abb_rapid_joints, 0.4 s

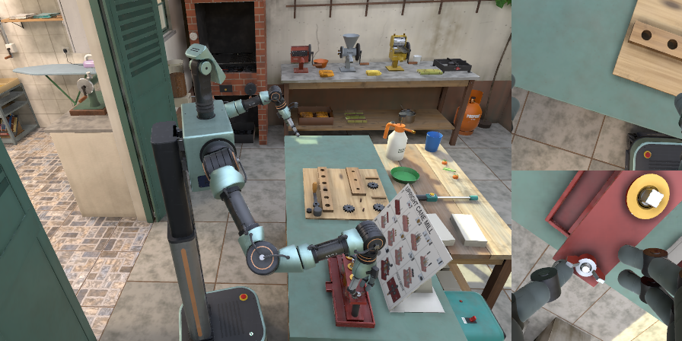R joints 15 52 87 52 -103 -30, 462 -530 149, 0 0 -100, 89 45 0, 37, tips 0 -29 146, 12 25 146, -12 25 147. L joints 14 62 102 -119 83 -79, 541 487 254, 44 0 -90, 0 -100 0, 126, tips 0 75 145, 12 -74 147, -12 -74 147. Torso joints 823. Base. Camera 9 -1210 1100, 15 83 -53, 98 -20 -4
T_ROB_R: MoveAbsJ [15.0,52.4,86.9,51.7,-102.8,-29.6], vmax, fine, tool0;
T_ROB_R: g_MoveTo 36.9;
T_ROB_R: Set_thumb [0.0,-28.6,146.0];
T_ROB_R: Set_index [11.5,25.4,146.2];
T_ROB_R: Set_middle [-11.5,25.5,146.5];
T_ROB_L: MoveAbsJ [13.5,62.3,102.2,-119.4,83.2,-79.2], vmax, fine, tool0;
T_ROB_L: g_MoveTo 126.1;
T_ROB_L: Set_thumb [0.0,75.1,145.5];
T_ROB_L: Set_index [11.5,-74.1,146.5];
T_ROB_L: Set_middle [-11.5,-74.1,146.5];
Set_torso [823.2];
Set_base [0.0,0.0,0.0];

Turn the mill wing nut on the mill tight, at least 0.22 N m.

T_ROB_R: MoveAbsJ [18.4,47.0,87.2,46.3,-106.4,-29.1], vmax, fine, tool0;
T_ROB_R: g_MoveTo 38.3;
T_ROB_R: Set_thumb [0.0,-30.1,146.0];
T_ROB_R: Set_index [11.5,25.2,146.2];
T_ROB_R: Set_middle [-11.5,25.4,146.6];
T_ROB_L: MoveAbsJ [13.7,62.0,101.9,-119.6,83.4,-79.4], vmax, fine, tool0;
